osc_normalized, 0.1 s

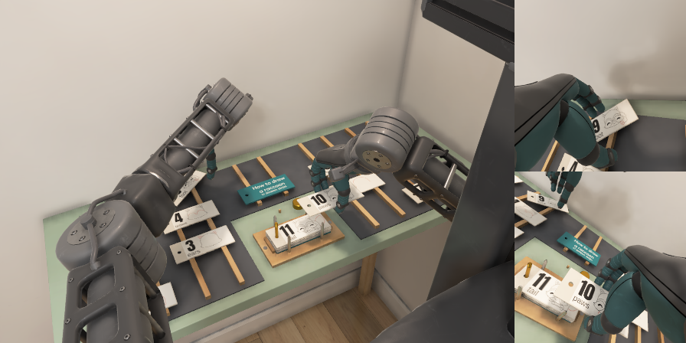R 514 -91 910, 2 1 -100, 99 11 2, 48, tips 15 15 125, 24 78 125, 7 78 125, -10 41 63. L 719 133 887, 0 1 -100, -68 -73 -1, 58, tips 14 -10 124, 24 -83 125, 6 -83 126, -10 -40 66. Base. Camera -22 193 1469, 75 -20 -63, -31 -95 -6

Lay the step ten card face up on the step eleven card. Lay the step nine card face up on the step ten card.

[0.002, 0.107, -0.012, 0.000, 0.000, 0.000, 0.06, 0.000, 0.000, 0.000, 0.000, 0.000, 0.000, 0.000, 0.000, 0.000, 0.000, 0.000, 0.000, 0.038, 0.032, -0.033, 0.001, 0.000, 0.011, -0.21, 0.000, 0.000, 0.000, 0.000, 0.000, 0.000, 0.000, 0.000, 0.000, 0.000, 0.000, 0.000, 0.000, 0.000, 0.000]
